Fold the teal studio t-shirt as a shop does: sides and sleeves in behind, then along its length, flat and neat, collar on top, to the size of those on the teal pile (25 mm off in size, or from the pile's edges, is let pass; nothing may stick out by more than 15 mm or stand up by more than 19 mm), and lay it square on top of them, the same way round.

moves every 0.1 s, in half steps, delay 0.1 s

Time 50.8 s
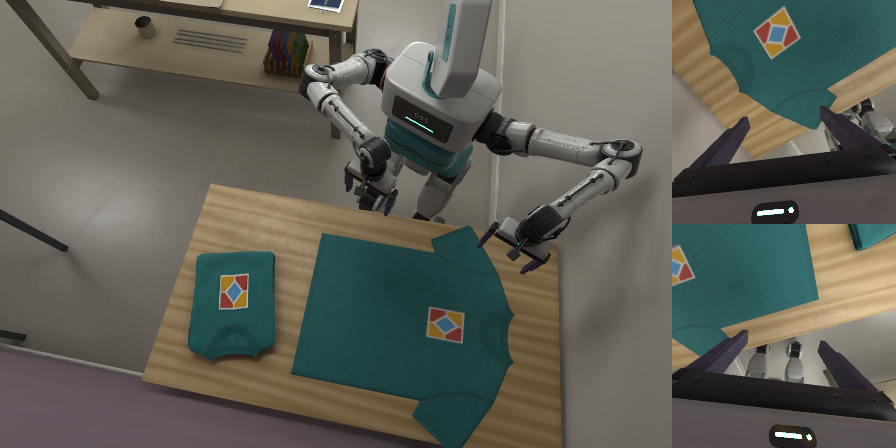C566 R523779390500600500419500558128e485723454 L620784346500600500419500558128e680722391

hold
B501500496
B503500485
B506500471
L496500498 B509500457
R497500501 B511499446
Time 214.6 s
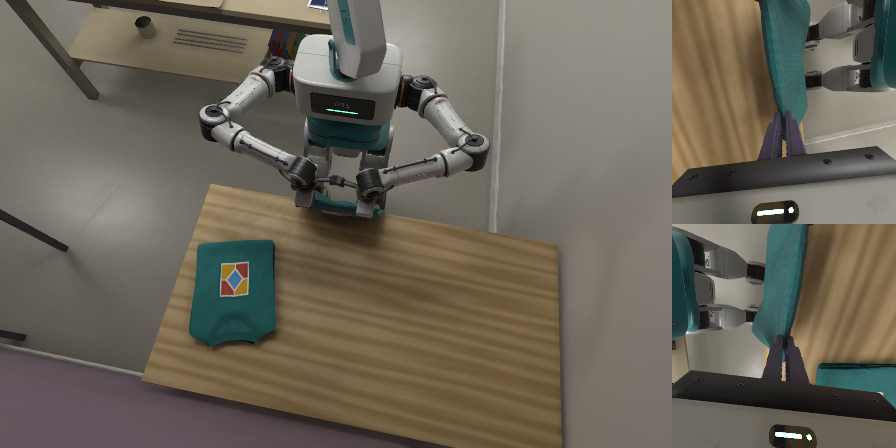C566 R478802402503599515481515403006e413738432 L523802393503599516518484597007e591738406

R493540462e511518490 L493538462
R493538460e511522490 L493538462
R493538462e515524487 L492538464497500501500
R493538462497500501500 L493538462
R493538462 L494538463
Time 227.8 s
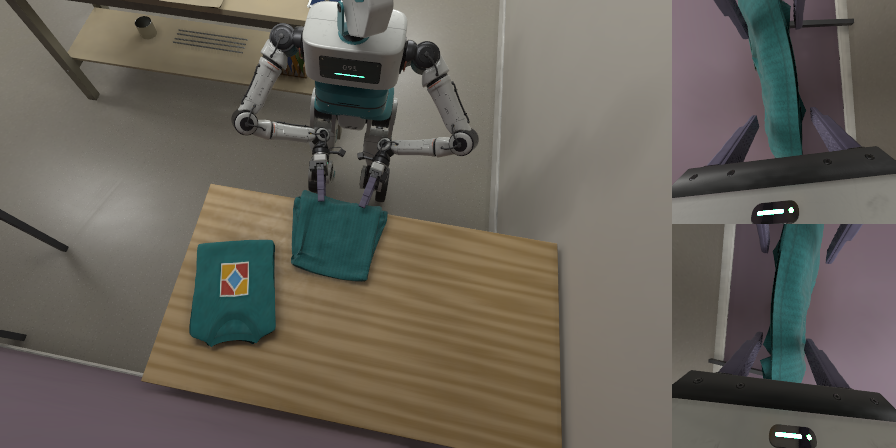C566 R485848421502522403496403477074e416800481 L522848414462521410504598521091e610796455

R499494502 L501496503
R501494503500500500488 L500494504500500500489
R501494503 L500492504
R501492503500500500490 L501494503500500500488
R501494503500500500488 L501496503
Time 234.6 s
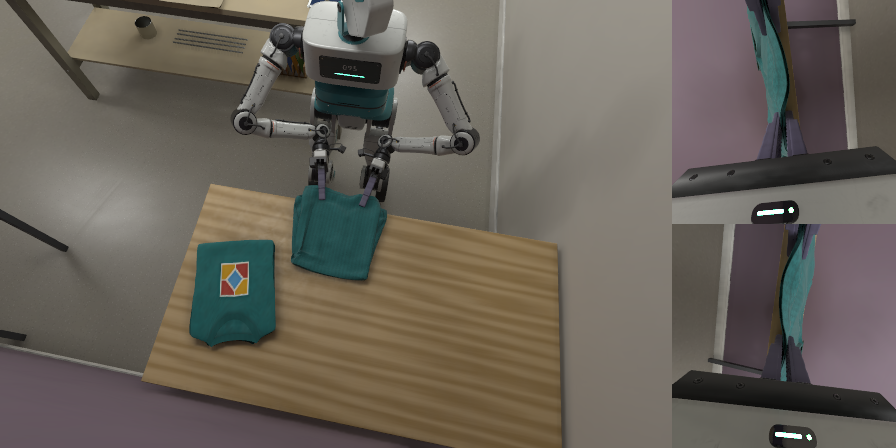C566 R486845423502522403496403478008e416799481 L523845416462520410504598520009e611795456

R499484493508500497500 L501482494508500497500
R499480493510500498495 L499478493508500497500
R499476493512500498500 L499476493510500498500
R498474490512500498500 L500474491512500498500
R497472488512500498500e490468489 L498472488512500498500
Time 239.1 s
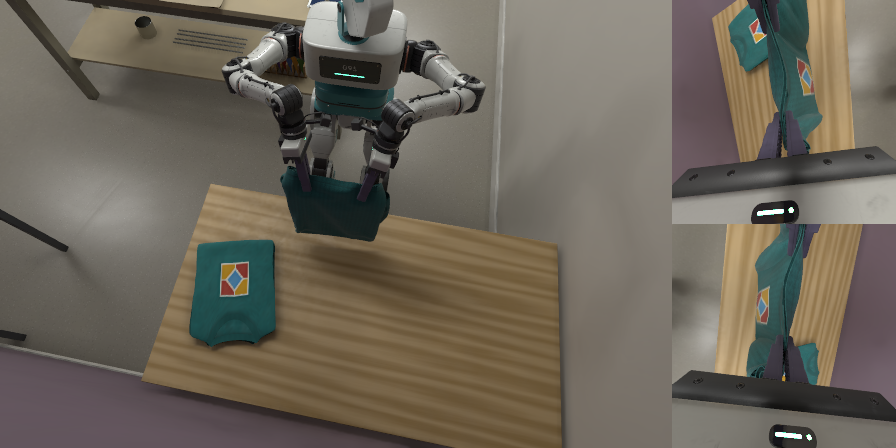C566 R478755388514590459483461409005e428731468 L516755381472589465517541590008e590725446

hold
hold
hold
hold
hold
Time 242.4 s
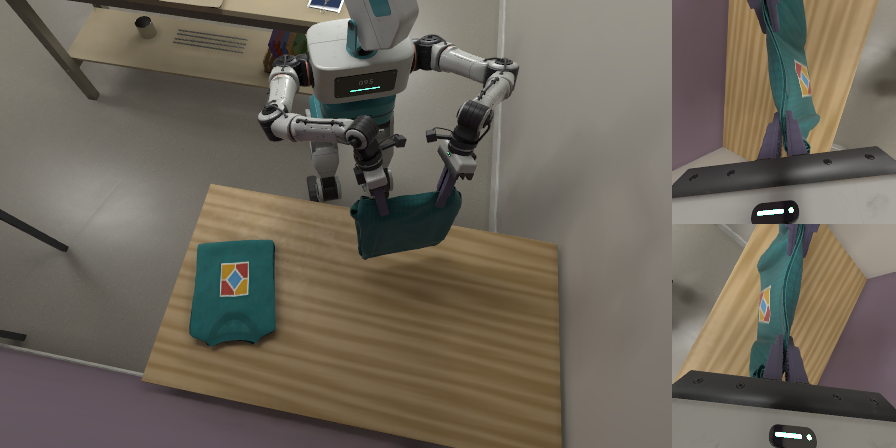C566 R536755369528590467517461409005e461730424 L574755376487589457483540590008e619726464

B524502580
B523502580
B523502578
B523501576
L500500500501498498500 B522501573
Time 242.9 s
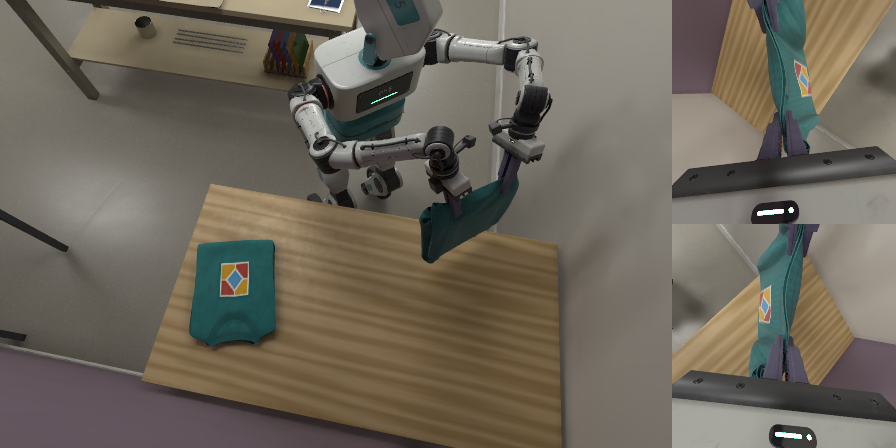C566 R586755370536590477544462419005e497730399 L620755388500589455456540581008e636726485

B520502569
B519502563
L499498502 B517501558
L498498499500500500500 B515500551
B513500544
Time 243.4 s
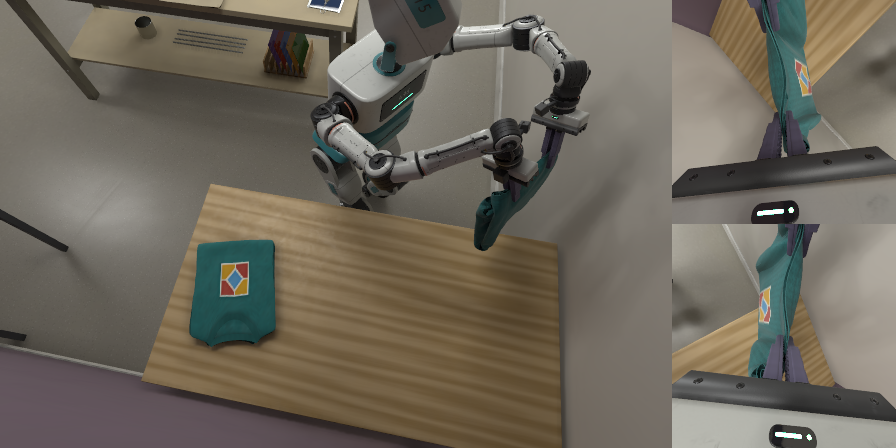C566 R627755382541590487563461433005e533730388 L655755409512590457437540566008e645726506

B511500536
R498498499 L500500500 B509500527
L498500499 B506500519
B503500510
R496500498 L498498499 B501500501
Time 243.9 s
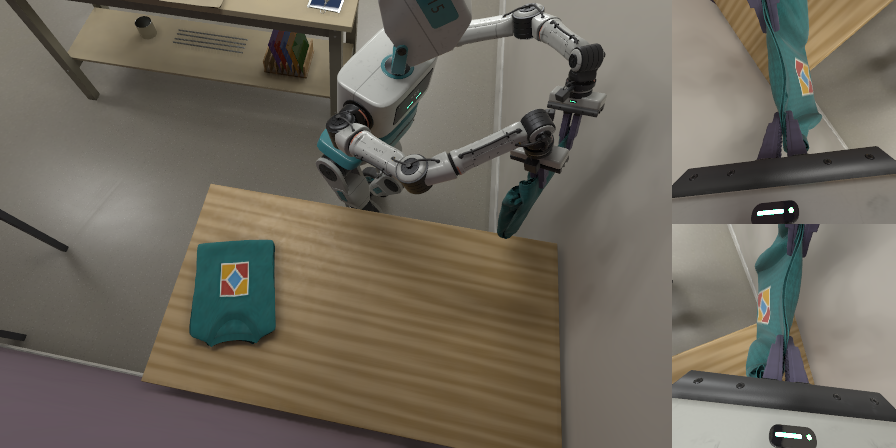C566 R645755391542590492571461441005e551730385 L669755421517590459429540558008e647726517

B502500491
L499500497 B505500483
B508500474
B510500466
R498500499 L499500497 B512500458
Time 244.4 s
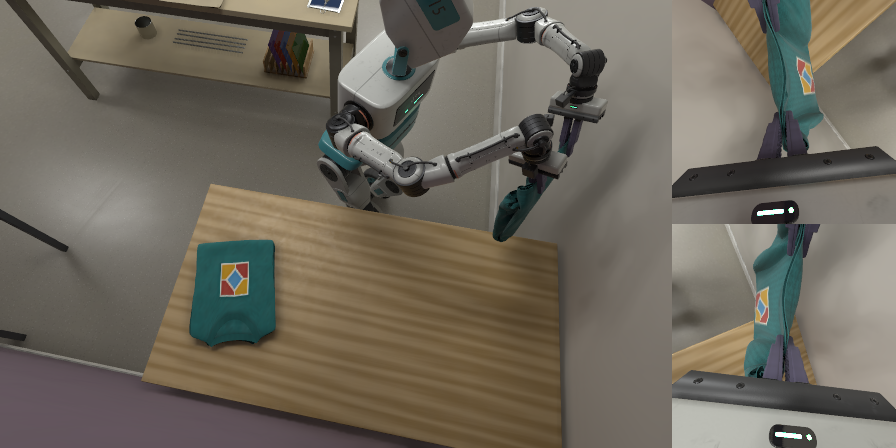C566 R642755387542590491569461439005e548731383 L668755416516589458431540560008e649725510

R496498498 L499500497500502500500 B514499451
L499500497 B516499444
R499500497 B518499438
B519499433
B521499429
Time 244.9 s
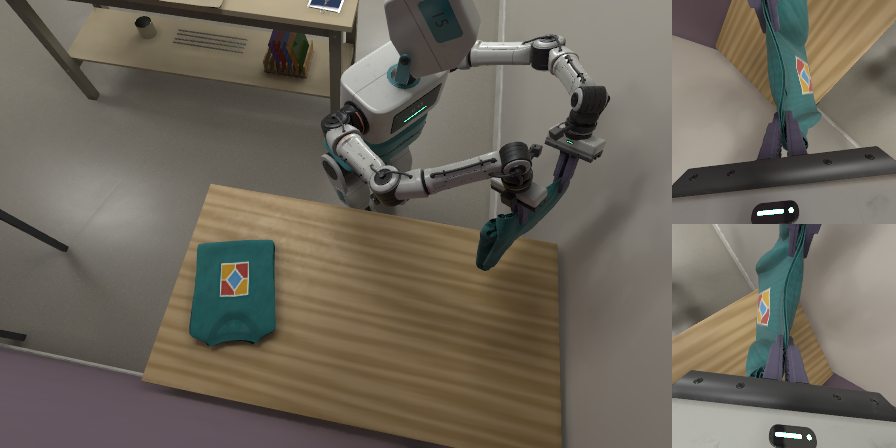C566 R623755360540590482555461426005e531731376 L654755383507590456446540574008e656726481

R498498499500502500500 B522499425
L498500499 B522498422
B523498421
B523498420
B523498420
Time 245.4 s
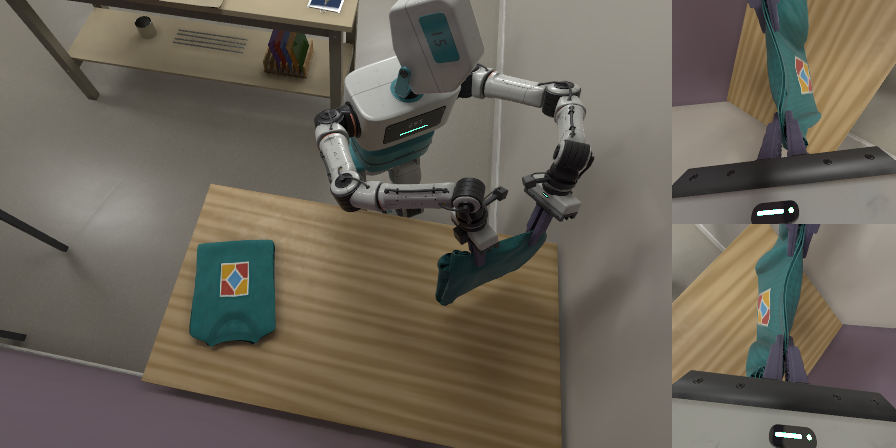C566 R588755331533590471531461413005e505731373 L624755343494590456469540586008e654726437

B522498422
B522499424
B521499427
B520499432
B518499437
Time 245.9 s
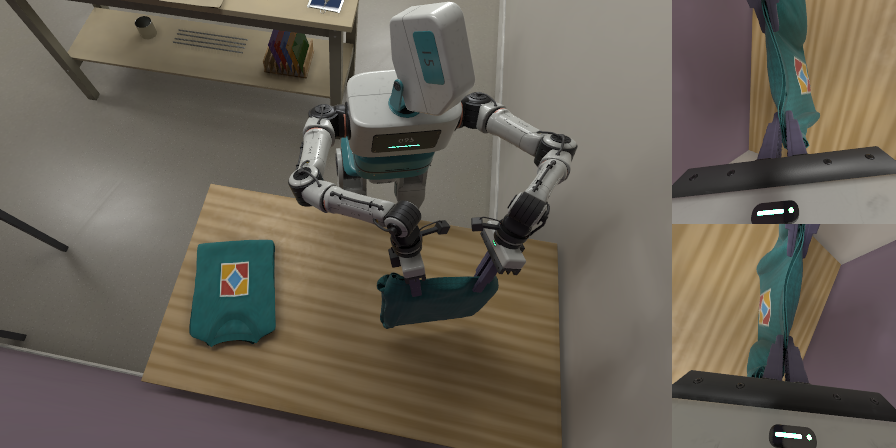C566 R545755312523590463504461408005e478731378 L584755314481590460496540592008e640726394

B516499442
L502498501 B515499448
B513499456
R502500501 B511500464
L504498502 B508500472
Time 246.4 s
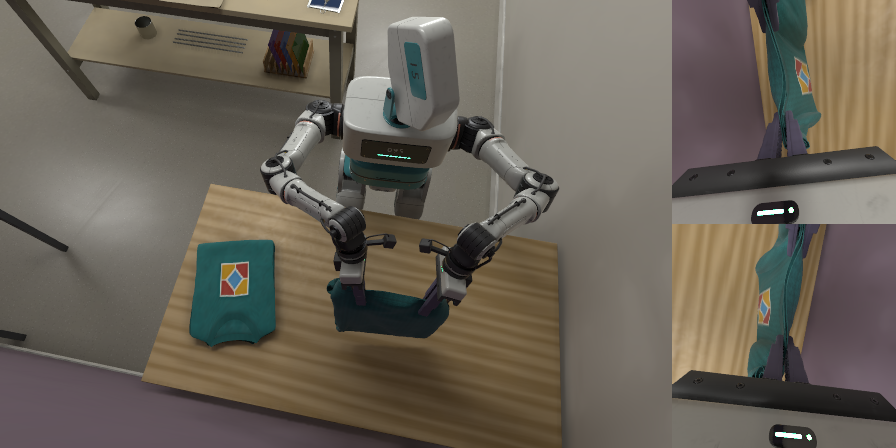C566 R512755308514590459484461409005e461731386 L550755301473590465516540590008e622726367

B505500480
R502500501 B503500488
R503500499 L502498501
hold
hold
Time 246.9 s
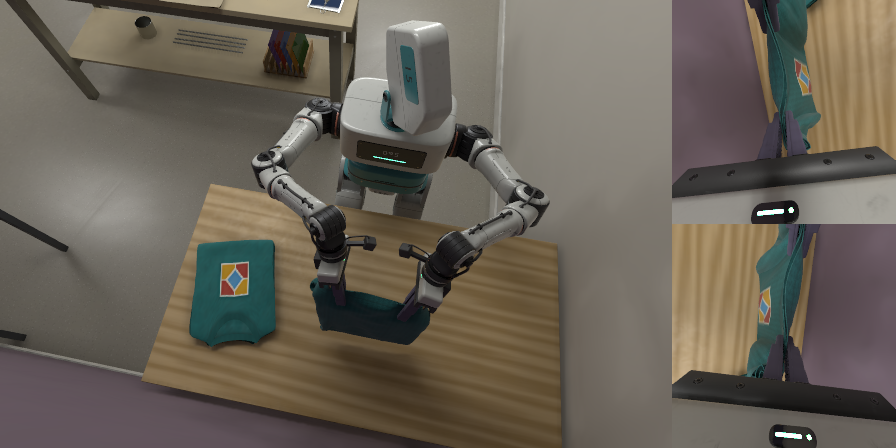C566 R502755308512590458478461410005e456731389 L539755299471590467522540589008e616726360

hold
hold
hold
L502500501
hold
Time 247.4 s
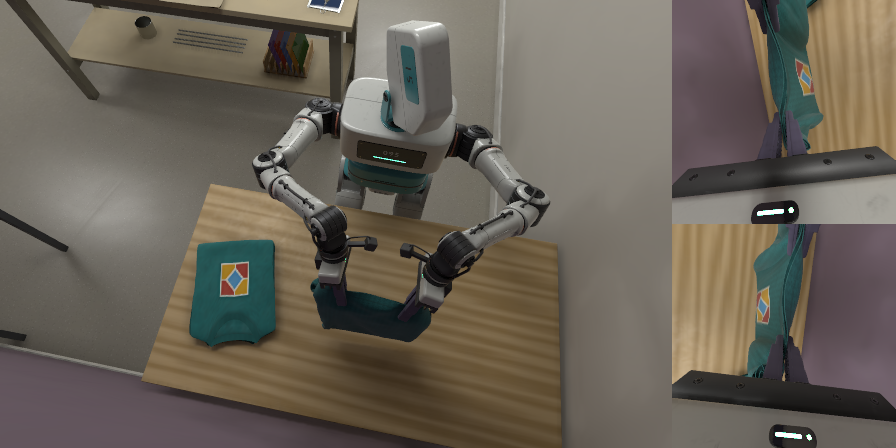C566 R502755308511590458478461410005e456731389 L540755299470590467522540589008e616726360

hold
hold
hold
hold
hold
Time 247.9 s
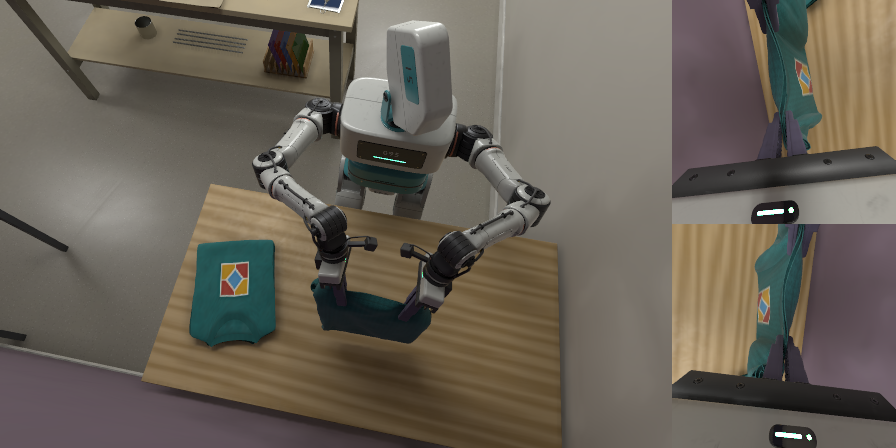C566 R502755308511590458478461410005e456731389 L540755299470590467522540589008e616726360

hold
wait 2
R493506497497508501500 L489506486498508499500
R483510495495516502500 L477512473497516501500
R477516492493522501500 L468516464495522502500
R475518491493526501500 L465516461495526502500
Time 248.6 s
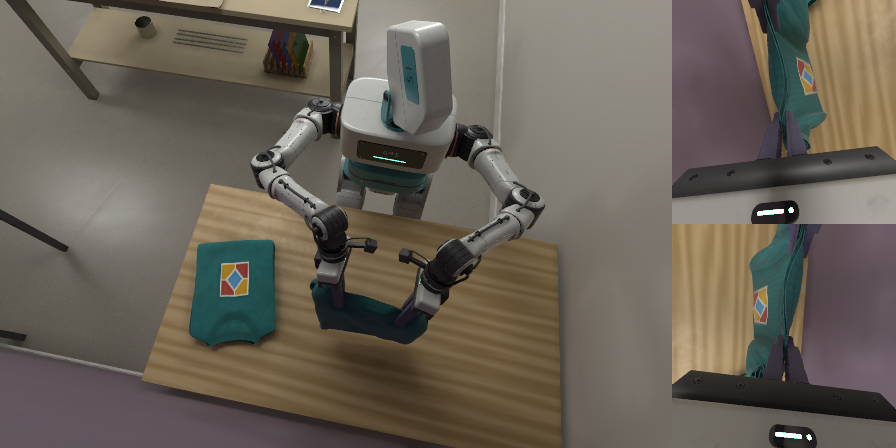C566 R500757307507589455471459414005e455731390 L537757295467589468529541586008e613727359

R477522492495530502500 L462522457495528502500
R479526493497530503500 L462528457494528504500
R485532495497528503500 L466530463494528504500
R489534500497524503500 L473532471495524502500
R499540506497518501500 L485538485496518500500
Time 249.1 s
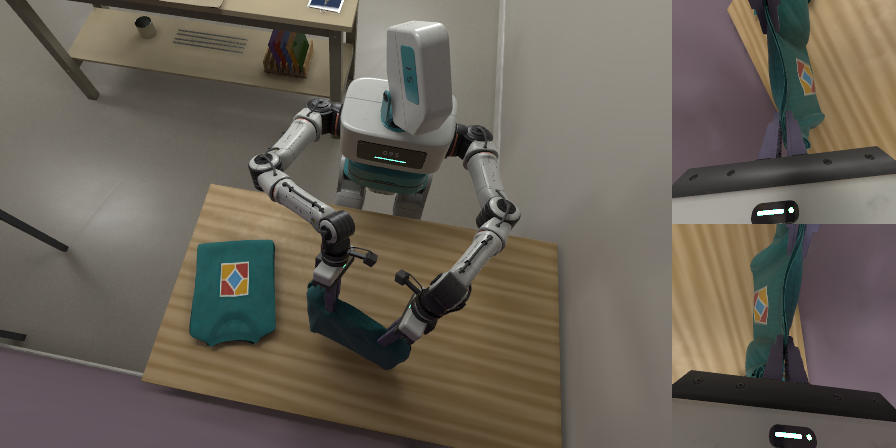C566 R495764305492587451451454426005e453734390 L527764284457587475549546574008e600733356

R510544513500514500500 L499546497497514501500
R519552521500512500500e497514497 L511552509497512501500e547528488
R529558528500510500500e497514497 L521558518500510500500e561528494
R534564537500510500500 L528562525500508500500
R541566542500508500500 L534566532500508500500
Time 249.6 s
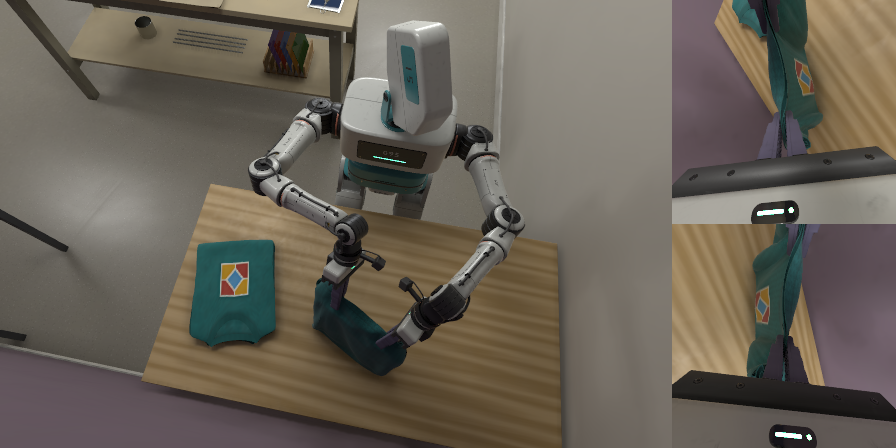C566 R499779310486586451442453433005e452738389 L528779285454586478557547567008e606741353

R543568542500506500500 L538568538500506500500
R541568542 L538566538500504500500
R537566540503502499500 L537566540
R538562538 L538564538503502499500
R540562539 L538562538e554524517
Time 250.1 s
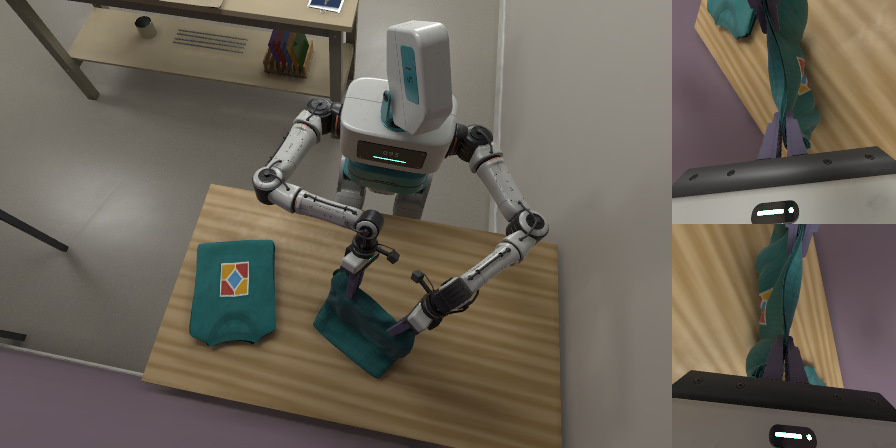C566 R510797322484586452440453436005e453746386 L539797296453586480560547565008e626752355

R539562541 L539562541e556516522
R539560541501500498500e517522490 L541560542503500499500e551520522
R539558541503500497500 L541558542503500497500
R539552541 L539554541
R541552542503500497500 L539552541
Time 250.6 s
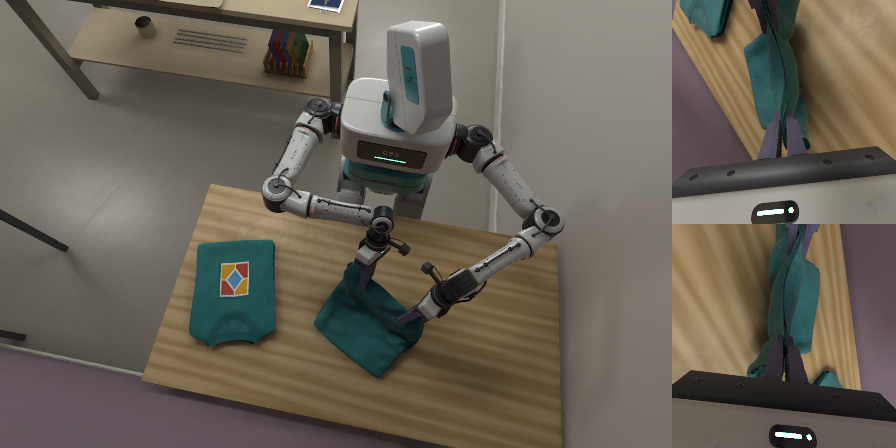C566 R521814333485587453439455435005e458752383 L550814307454587481560546565008e641758361

R539548541 L539548541503500497500
R537546540 L537546540
R535542539501500498500 L536542537
R533538538503500497500 L536536537503502499500
R533532538 L534532537
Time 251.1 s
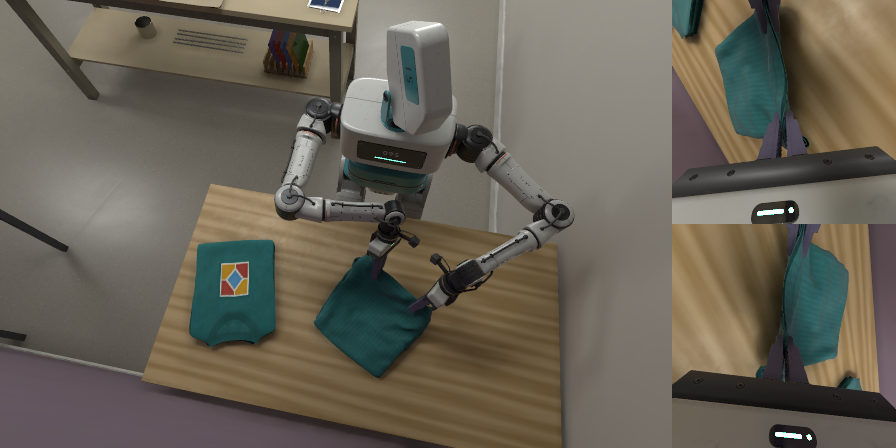C566 R532827344486588455439456434005e466760380 L560827318456588482561544566008e653763369

R532530536 L531532535502500496500
R530528532501500498500 L530528532502500496500
R527522529 L527524529
R523520527503502497500e523508497 L523520527503500499500e521498522
R520518524 L522516525e516494518
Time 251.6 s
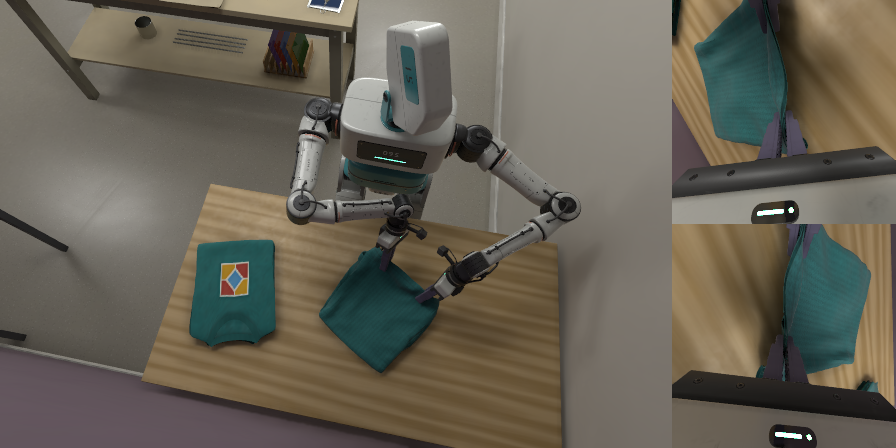C566 R540834353488589456438458433005e473766379 L568835327457589484562542567008e660765376

R518514519 L518514519
R513510515 L515512515501502498500
R509506510 L509506510
hold
hold
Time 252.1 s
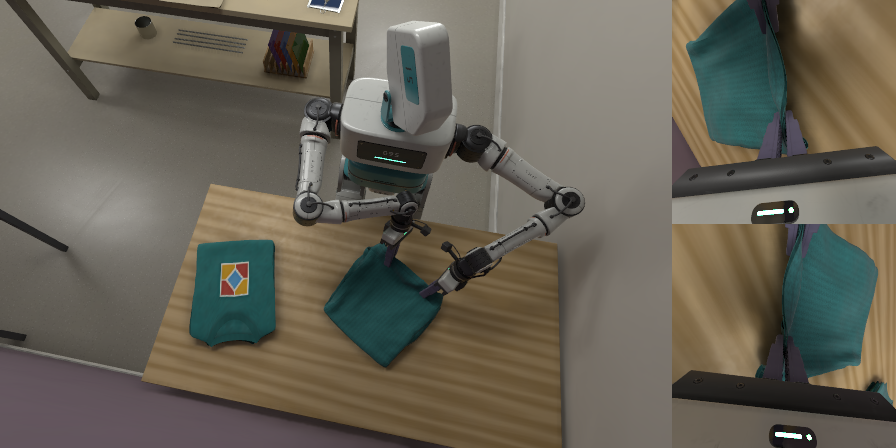C566 R544837358488589457438459433005e478768378 L572837331457589485562541567008e664765380

hold
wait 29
L500500500500498500517
hold
hold
hold
